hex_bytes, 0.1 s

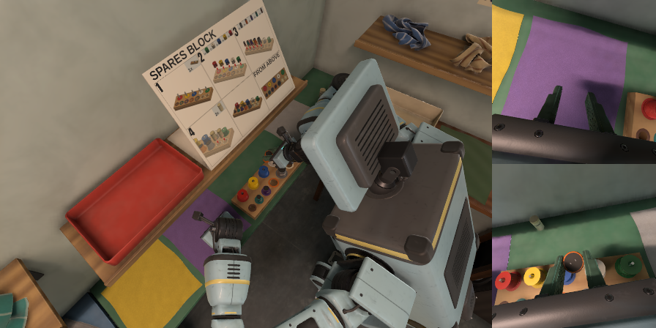R 40 844 577, -58 70 42, 58 -1 81, 29. L -171 885 301, -38 86 33, 63 -1 77, 38. Base. Camera 969, -5 84 54, 100 6 0

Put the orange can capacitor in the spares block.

7917887947FA799810D6E800800800800800800A72800800800
